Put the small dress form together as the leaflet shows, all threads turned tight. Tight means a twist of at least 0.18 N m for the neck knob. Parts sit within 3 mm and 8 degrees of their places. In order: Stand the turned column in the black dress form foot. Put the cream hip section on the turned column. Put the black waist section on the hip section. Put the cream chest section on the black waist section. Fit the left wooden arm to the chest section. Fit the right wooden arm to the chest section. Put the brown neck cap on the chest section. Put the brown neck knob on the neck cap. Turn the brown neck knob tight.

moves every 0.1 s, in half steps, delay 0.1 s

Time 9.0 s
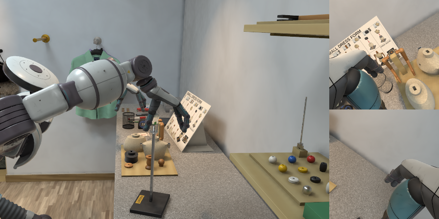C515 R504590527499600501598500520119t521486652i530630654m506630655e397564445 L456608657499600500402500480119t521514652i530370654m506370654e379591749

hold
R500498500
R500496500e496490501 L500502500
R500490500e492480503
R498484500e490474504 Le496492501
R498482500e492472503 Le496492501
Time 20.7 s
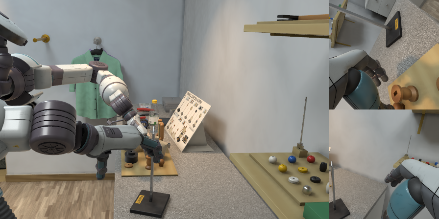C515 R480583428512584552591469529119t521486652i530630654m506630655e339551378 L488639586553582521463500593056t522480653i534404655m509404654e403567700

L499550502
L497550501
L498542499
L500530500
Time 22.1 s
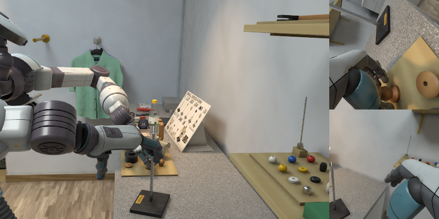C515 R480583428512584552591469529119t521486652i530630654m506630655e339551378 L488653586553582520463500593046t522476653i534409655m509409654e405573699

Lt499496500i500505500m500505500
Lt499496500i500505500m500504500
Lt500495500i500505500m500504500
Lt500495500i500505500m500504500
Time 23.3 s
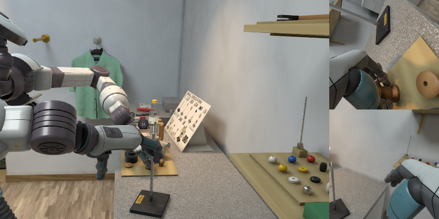C515 R480583428512584552591469529119t521486652i530630654m506630655e339551378 L488653586553582520463500593026t521467653i534421655m509421655e405573699

hold
L500486500
L500468500500498500500
L501438496500490500500
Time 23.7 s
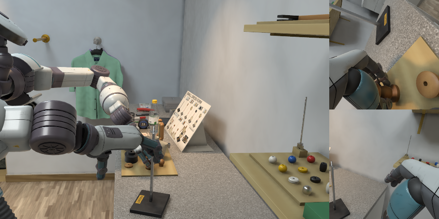C515 R480583428512584552591469529119t521486652i530630654m506630655e339551378 L487653586553582520463500593025t521466653i534421655m509421654e405573699

L500418487500482500500e516466490
L503410465500476500500i498508498m500505498
L506414441500472500500t502486497i498509498
L508422423502472501500t502485497
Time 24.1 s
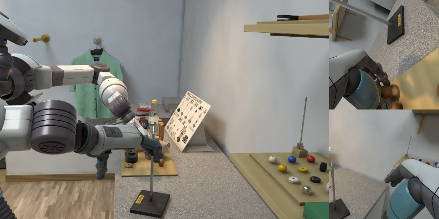C515 R480583428512584552591469529119t521486652i530630654m506630655e339551378 L488637584551582526453501589025t521466653i534421655m509421654e408567697

L508426416502472501500t502483496i499510497m500506498e589468417
L508426416500474500500t502485496i499509497m500505498e585462410
L505426418501474498500t502483496i498510497m500506498e580460406
L505424418501474498500i498510497e576460398
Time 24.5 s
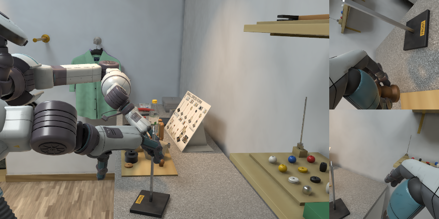C515 R480584428512584552591469529119t521486652i530630654m506630655e339551378 L489622568544582535437500578024t521466653i535421655m509421654e425561681

L506426416501474498500m500507497e571456390
L508426416500472500500e564456392
L510426417500474500500t503483495e555454387
L507430418500474500500t503485496i498509497m499505498e548458387
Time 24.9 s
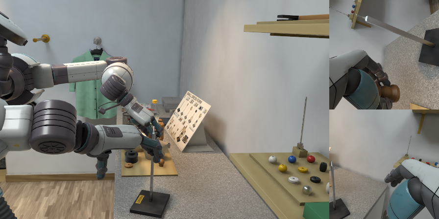C515 R480583428512584552591469529119t521486652i530630654m506630655e339551378 L490606552537582543423501564024t521466653i534421655m509421654e439552660

L509422419501474498500t502487497i498508498e540454387
L506428420501474498500t502485496i498509497e533456383
L507426418501474498500t502487497i499508498m500504499e525450382
L508430423501476498500t502486497i499509498e516448390
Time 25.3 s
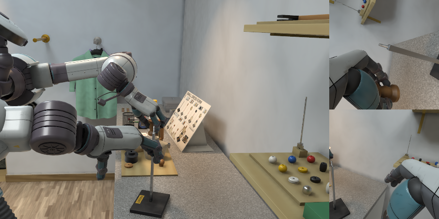C515 R480583428512584552591469529119t521486652i530630654m506630655e339551378 L492591536528582550412501548024t521466653i534421655m508421654e448544637

L506438428500478500500t502485496m500505498e501424398
L505440437501480498500t502484496i498510497m500506498e486402412
L505444445501482498500i498511497e482412419
L504458455500484500500t502483496e490452432
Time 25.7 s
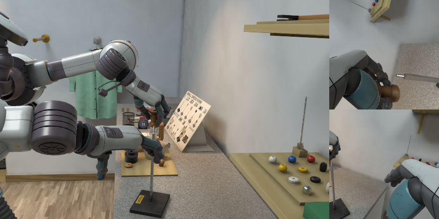C515 R480583428512584552591469529119t521486652i530630654m506630655e339551378 L493577521520582554406501533024t521465653i534421655m508421654e448528615

L504466461498488499500e489464442
L506482468499490497500t503483496e488466452
L504496474499492497500e489472463
L500512485e496490480
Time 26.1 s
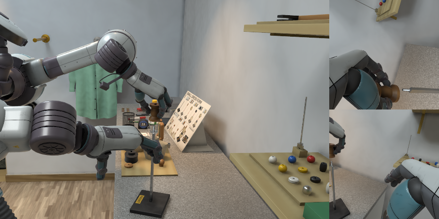C515 R480584428512584552591469529119t521486652i530630654m506630655e339551378 L493570512515582556403502523024t521465653i534421655m509421654e446519602

L499524496
L501520503
hold
hold
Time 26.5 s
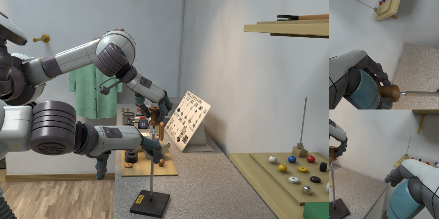C515 R480583428512584552591469529119t521486652i530630654m506630655e339551378 L493574510514582556402502521024t521465653i534421655m509421654e446518600

hold
hold
hold
L498506499498500499500
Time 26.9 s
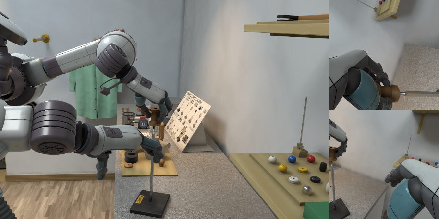C515 R480583428512584552591469529119t521486652i530630654m506630655e339551378 L494574510514582555402502521024t521465653i534421655m509421654e446518600

L496514501494500500500
L496524501
L497532501
L500538500
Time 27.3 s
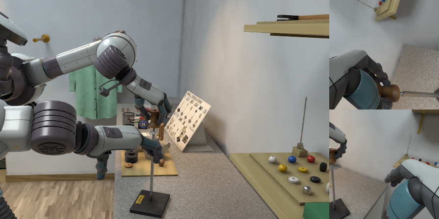C515 R480583428512584552591469529119t521486652i530630654m506630655e339551378 L493577510514584553402503521024t521465653i534421655m509421654e446520601

L500538500
L500540500e504512499
L500542500
L500554500
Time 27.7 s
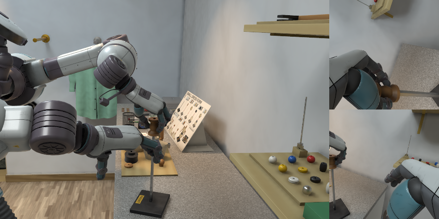C515 R480583428512584552591469529119t521486652i530630654m506630655e339551378 L493585510514583553402503521024t521465653i534421655m509421654e448524601

L500568500
L500580500
L500584500e511538493
L500584500
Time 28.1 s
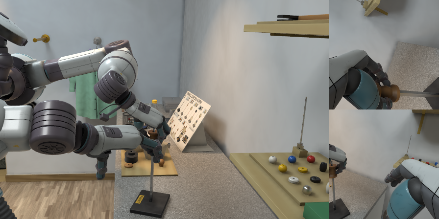C515 R480583428512584552591469529119t521486652i530630654m506630655e339551378 L493598510514584553402503521024t521465653i534421655m509421654e450531600

L500582500
L499586502
L502584501498498499500e509544492
L502584501e507540492
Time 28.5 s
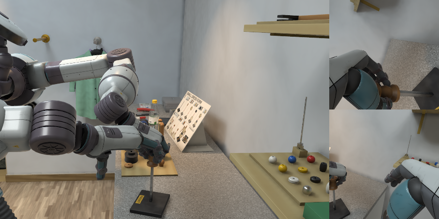C515 R480583428512584552591469529119t521486652i530630654m506630655e339551378 L493615510514583553402503521024t521465653i534420655m509421654e452541599

L500584500e506544487
L500584500e506548489
L500582500e506548489
L500576500e504546493
